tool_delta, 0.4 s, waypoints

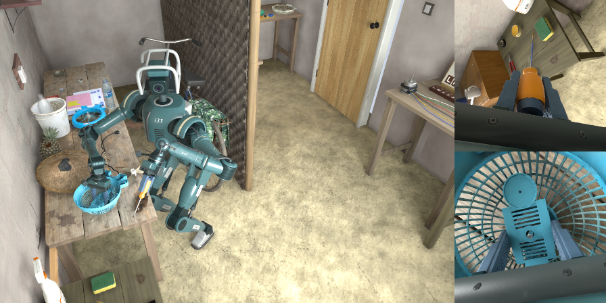R -663 1289 1253, -8 97 -25, -94 0 33, 58. L -364 1041 1069, -37 69 -62, 34 72 61, 30. Base. Camera 1349, -1 62 79, 100 1 0

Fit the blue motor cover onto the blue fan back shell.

R499501502500500500494 L500500500500500500470 B500500500
